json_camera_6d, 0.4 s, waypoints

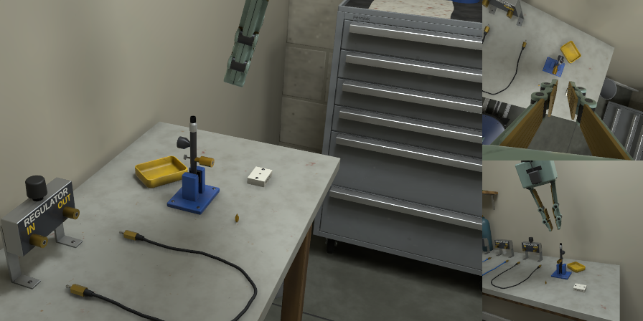R -4 -154 958, -24 71 66, 17 -64 75, 24. Camera 606, 3 -87 -48
{"arm": {"position": [-0.004, -0.154, 0.958], "rotation": [-0.956, -0.292, -0.034, 0.168, -0.639, 0.751], "gripper": 0.024}}

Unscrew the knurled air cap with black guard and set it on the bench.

{"arm": {"position": [-0.080, -0.107, 1.012], "rotation": [-0.989, -0.107, 0.102, 0.142, -0.482, 0.865], "gripper": 0.024}}
